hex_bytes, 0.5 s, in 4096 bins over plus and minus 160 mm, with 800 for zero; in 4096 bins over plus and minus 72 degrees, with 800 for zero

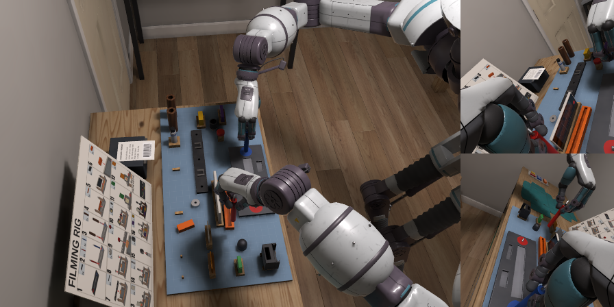R 68 1050 887, -1 100 -5, -18 -6 -98, 3, tips 21 45 153, 34 67 154, 8 69 154. L 28 993 599, -8 100 4, 81 9 -58, 3, tips 22 -47 153, 33 -71 155, 8 -68 154. Base. Camera 1167, 1 79 61, 100 -1 0

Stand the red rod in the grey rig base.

800800800800800800FFF800800800800800800800800800C6A8A59B18068229A3FFF800800800800800800800800800800800800
